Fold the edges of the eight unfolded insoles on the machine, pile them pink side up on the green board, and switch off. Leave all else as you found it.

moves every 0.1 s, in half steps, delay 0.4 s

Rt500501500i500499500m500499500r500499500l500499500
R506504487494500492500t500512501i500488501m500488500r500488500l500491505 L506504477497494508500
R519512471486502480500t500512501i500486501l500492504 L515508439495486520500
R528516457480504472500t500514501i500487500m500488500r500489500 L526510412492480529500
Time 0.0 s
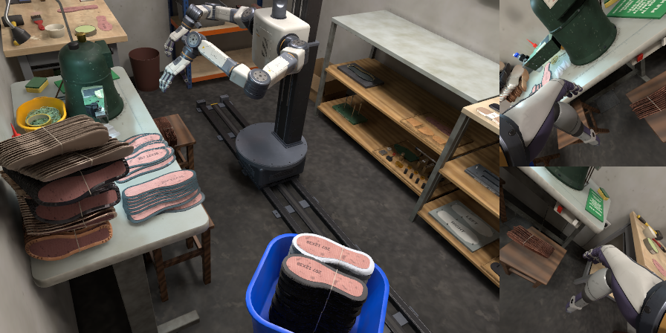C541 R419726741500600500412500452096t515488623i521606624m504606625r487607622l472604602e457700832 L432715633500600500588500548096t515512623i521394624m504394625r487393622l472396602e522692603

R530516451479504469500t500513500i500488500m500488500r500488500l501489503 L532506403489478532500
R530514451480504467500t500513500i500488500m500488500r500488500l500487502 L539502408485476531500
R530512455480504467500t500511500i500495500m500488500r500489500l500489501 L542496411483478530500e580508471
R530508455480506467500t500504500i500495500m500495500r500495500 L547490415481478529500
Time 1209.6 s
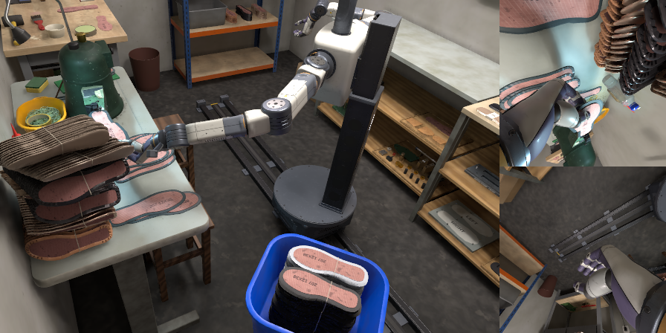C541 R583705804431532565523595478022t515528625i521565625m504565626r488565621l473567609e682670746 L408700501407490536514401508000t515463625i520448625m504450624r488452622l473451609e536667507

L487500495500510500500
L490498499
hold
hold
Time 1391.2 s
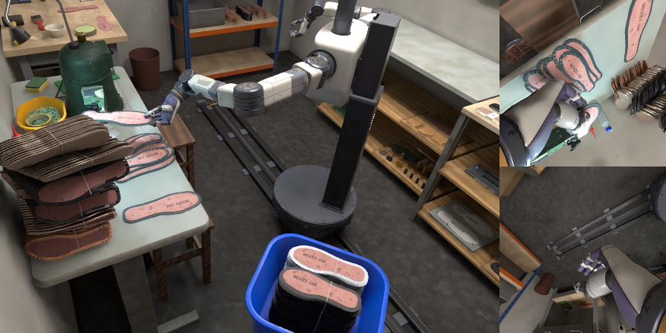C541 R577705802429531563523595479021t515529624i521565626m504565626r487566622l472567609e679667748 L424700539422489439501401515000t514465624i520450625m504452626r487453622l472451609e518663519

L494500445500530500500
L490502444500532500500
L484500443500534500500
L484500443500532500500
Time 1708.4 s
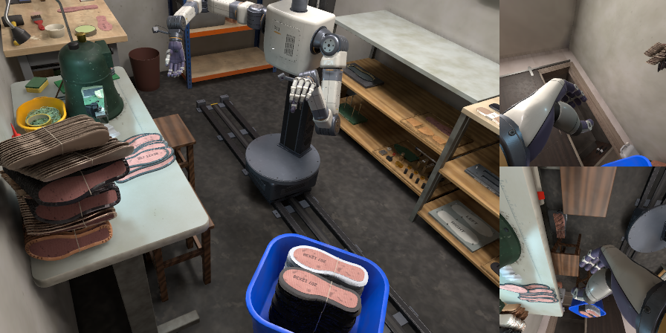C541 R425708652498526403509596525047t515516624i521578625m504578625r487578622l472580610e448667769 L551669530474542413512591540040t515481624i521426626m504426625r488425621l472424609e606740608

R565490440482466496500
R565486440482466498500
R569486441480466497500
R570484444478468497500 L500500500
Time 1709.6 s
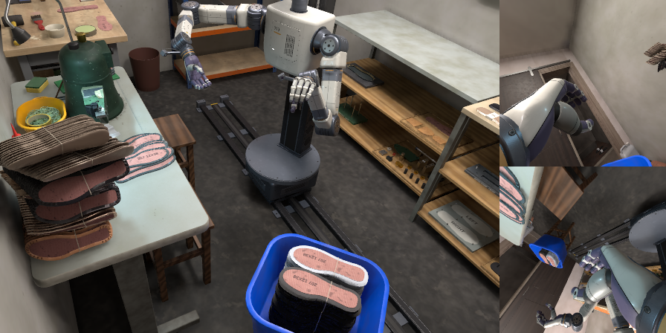C541 R466699618560488421507599491047t515516624i521578625m504578625r487578622l472580610e438674741 L551669530474542413512591540040t515481624i521426626m504426625r488425621l472424609e605740607

R518494489
hold
hold
hold
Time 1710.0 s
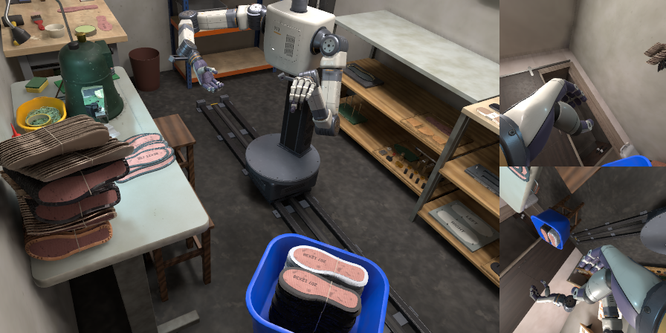C541 R481693610572472436514595474047t515516624i521578625m504578625r487578622l472580610e437681730 L551669530474542413512591540040t515481624i521426626m504426625r488425621l472424609e605740607

hold
B500500498
B500498492
B499496483
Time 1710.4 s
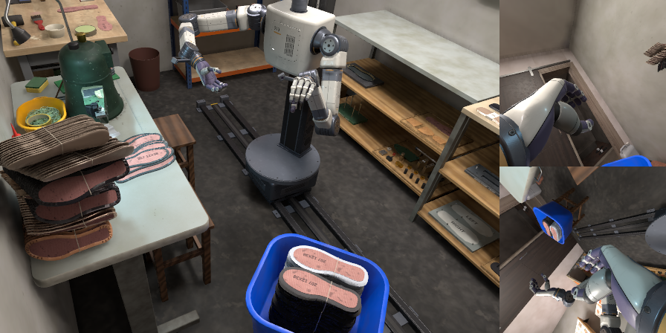C541 R483692609573469439516594471047t515516624i521578625m504578625r487578622l472580610e437683728 L551669530474542413512591540040t515481624i521426626m504426625r488425621l472424609e605740607

B497494473
B497491464
B497489455
B496487446
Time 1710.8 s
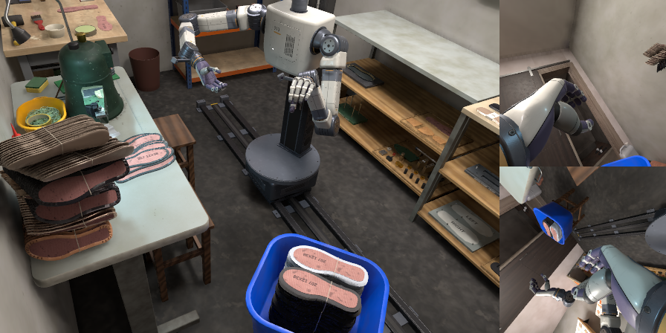C541 R482692610572469438515594471047t515516624i521578625m504578625r487578622l472580610e438683732 L548669531472542413513591540040t515481624i521426626m504426625r488425621l472424609e603740607

B496485440
B497482434
B497481427
B498479422
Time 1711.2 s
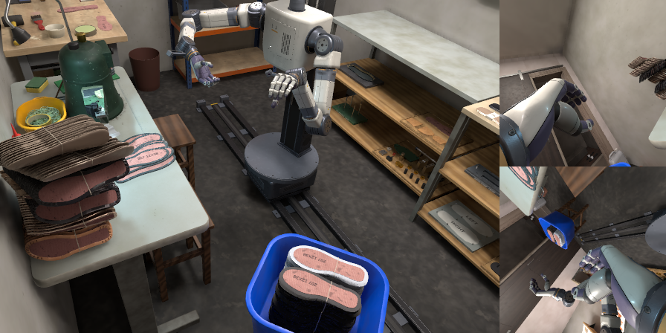C541 R470692625564469430512594469047t515516624i521578625m504578625r487578622l472580610e441683754 L527669538463542417517591538040t515481624i521426626m504426625r488425621l472424609e588740609

B499478419
B500477419
B502477416
B503478417
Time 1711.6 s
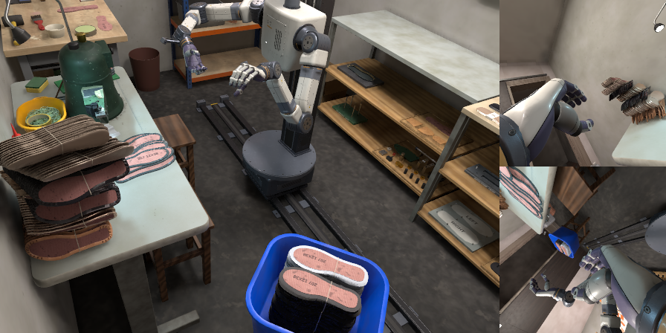C541 R452692654549469418505594467047t515516624i521578625m504578625r487578622l472580610e450683787 L491669558447542426525591534040t515481624i521426626m504426625r488425621l472424609e563740614

B504478418
B506479421
B507481425
B507483429
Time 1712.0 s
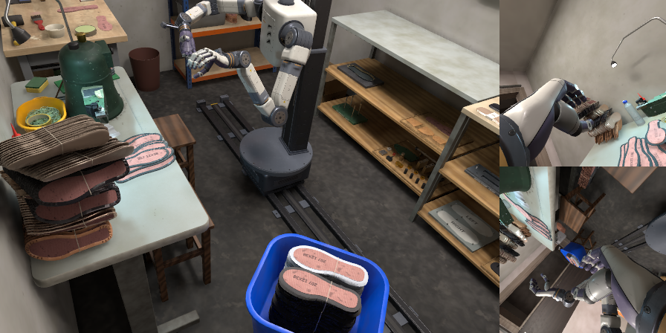C541 R439692688530469410498594467047t515516624i521578625m504578625r487578622l472580610e462683814 L456669585433542439531591528040t515481624i521426626m504426625r488425621l472424609e542740623

B507485435
B506487442
B506489450
B506491458
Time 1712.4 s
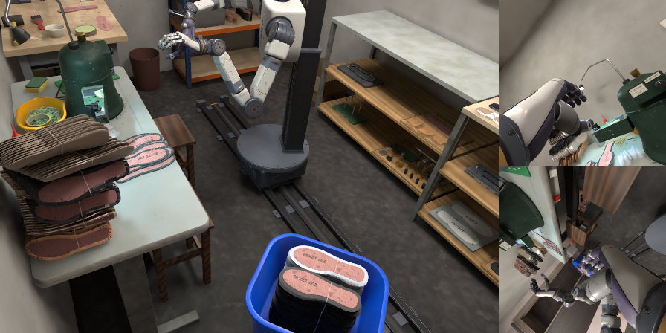C541 R430692726509469405491594468047t515516624i521578625m504578625r487578622l472580610e482683843 L423669622420542456537591520040t515481624i521426626m504426625r488425621l472424609e516740639

B505493468
B503495477
B502497487
hold
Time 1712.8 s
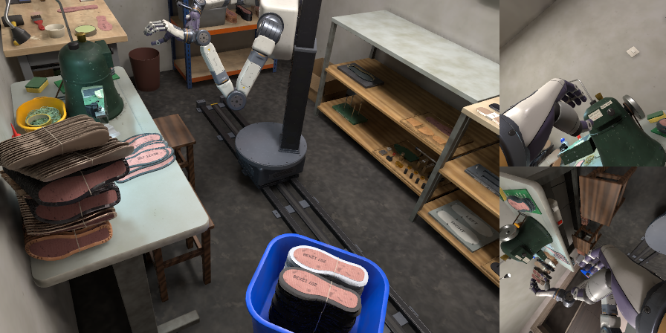C541 R429692754492469405485594470047t515516624i521578625m504578625r487578622l472580610e501683861 L404669654414542471540591513040t515481624i521426626m504426625r488425621l472424609e498740654

hold
hold
hold
hold
